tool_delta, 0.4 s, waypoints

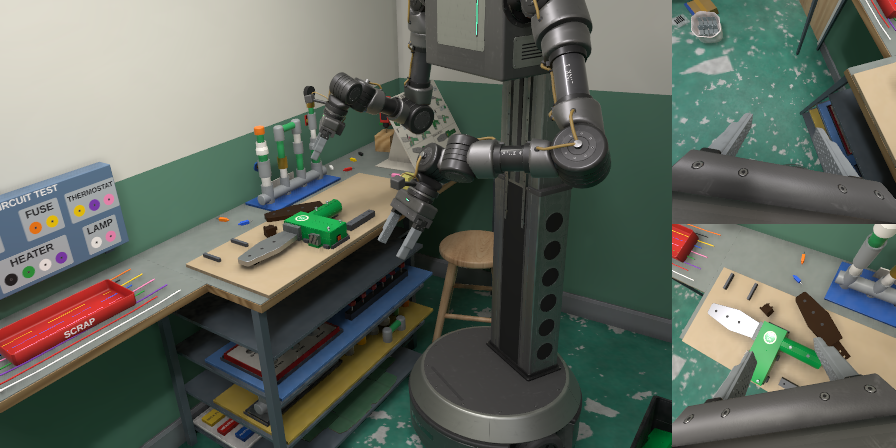R -105 540 1733, -50 87 0, 1 0 100, 80. L 79 612 1211, -53 82 -22, -37 0 93, 84. Base. Camera 797, -3 41 91, 100 8 0

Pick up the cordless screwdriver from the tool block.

R499500500500500499500 L499501500500500500500 B500500379
